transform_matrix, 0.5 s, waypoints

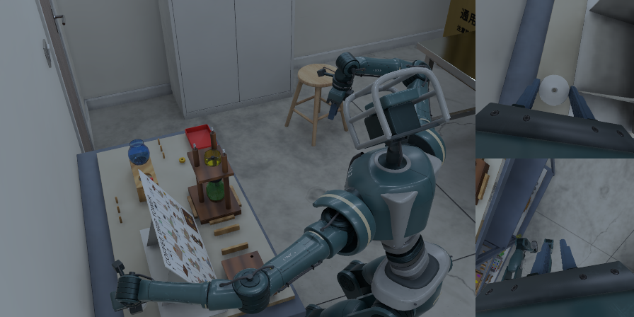R 372 -219 287, 17 4 -98, 26 -97 1, 21. L 410 677 90, 44 -24 -87, -48 -88 1, 57. Base. Camera -426 1062 1252, 56 -56 -61, -73 -68 -5
right matrix: 0.951 0.259 0.171 0.372 0.257 -0.966 0.035 -0.219 0.174 0.010 -0.985 0.287; gripper: 0.021
left matrix: 0.763 -0.477 0.437 0.410 -0.411 -0.879 -0.242 0.677 0.499 0.005 -0.866 0.090; gripper: 0.057
base: 0.000 0.000 0.000

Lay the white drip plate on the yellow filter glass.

right matrix: 0.951 0.259 0.171 0.372 0.257 -0.966 0.036 -0.219 0.174 0.010 -0.985 0.287
left matrix: 0.813 -0.348 0.467 0.446 -0.299 -0.937 -0.178 0.641 0.500 0.005 -0.866 0.278; gripper: 0.054
